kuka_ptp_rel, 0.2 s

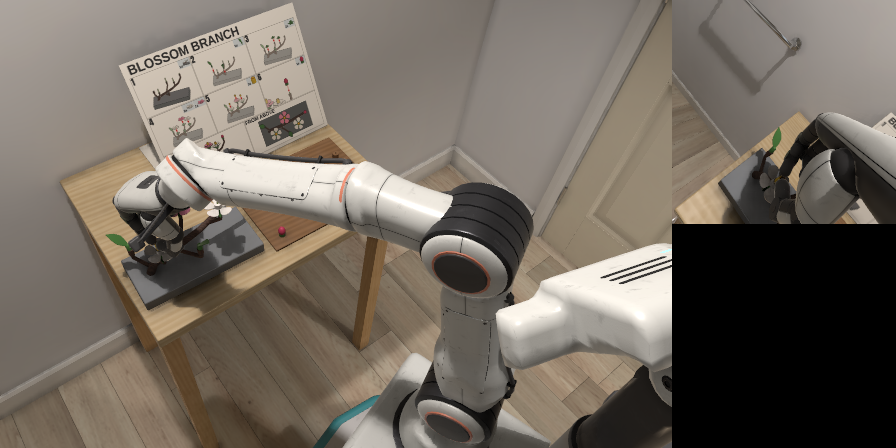R joints -8 4 107 -21 39 4, 646 79 129, -2 -3 -100, 100 1 -2, 0, tips 24 50 155, 27 77 158, 9 63 92, -15 60 82, -31 59 75. Torso joints 346. Base. Camera 44 412 997, 34 -52 -79, -80 -59 4

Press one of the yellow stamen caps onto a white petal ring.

PTP_REL {A1 0.01, A2 0.01, A3 0.04, A4 0.01, A5 -0.05, A6 0.01}
